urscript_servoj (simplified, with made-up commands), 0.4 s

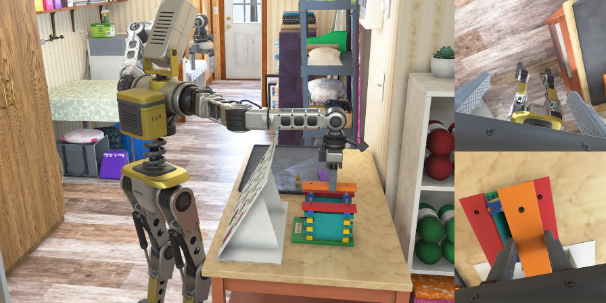R joints 82 116 -83 59 -87 92 -1, 74 -751 185, 0 0 -100, -84 -55 0, 39. L joints 141 33 -110 96 -47 97 -122, 381 133 403, 0 0 -100, 0 -100 0, 110. Torso joints 472. Base. Camera -1149 -1485 797, 68 65 -34, 69 -73 -3
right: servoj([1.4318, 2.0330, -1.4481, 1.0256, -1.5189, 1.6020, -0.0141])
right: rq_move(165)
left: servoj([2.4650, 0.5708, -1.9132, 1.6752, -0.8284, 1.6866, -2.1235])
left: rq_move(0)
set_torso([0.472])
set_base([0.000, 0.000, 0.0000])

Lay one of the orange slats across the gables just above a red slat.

right: servoj([1.4872, 2.0262, -1.5685, 1.0220, -1.5039, 1.5289, -0.0162])
right: rq_move(188)
left: servoj([2.4668, 0.5690, -1.9121, 1.6699, -0.8264, 1.6910, -2.1254])
set_torso([0.470])
